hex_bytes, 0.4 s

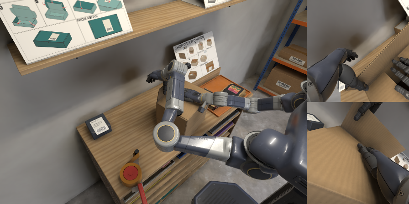R 181 757 746, -28 93 25, -69 -37 62, 29, tips 56 104 75, 26 141 101, 3 155 100, -18 145 97, -40 122 87. L 30 631 765, -10 99 9, 56 13 -82, 92, tips 15 7 124, 21 -100 125, 4 -100 125, -12 -101 121, -28 -100 105. Base. Camera 932, 0 70 71, 100 0 0

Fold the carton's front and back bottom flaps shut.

7666845F57BA99945DB1D8107FB7FA80080080080A7D38348008008008087EF8207F77F17EF80E7FB7F80AC800800800800800800800800800800800800800800800800800800
